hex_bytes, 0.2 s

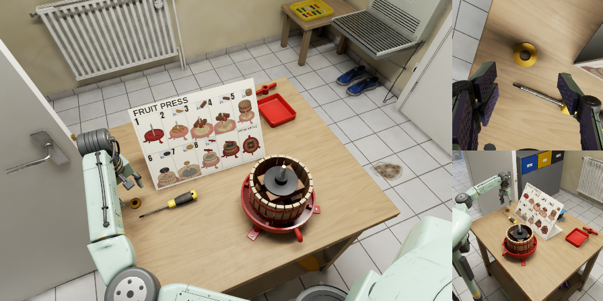R -342 766 426, 1 100 0, 68 -1 73, 68. Base. Camera 857, -3 80 60, 100 4 0

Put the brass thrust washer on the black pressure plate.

8477BF82E7FD7F57D46F2800800800
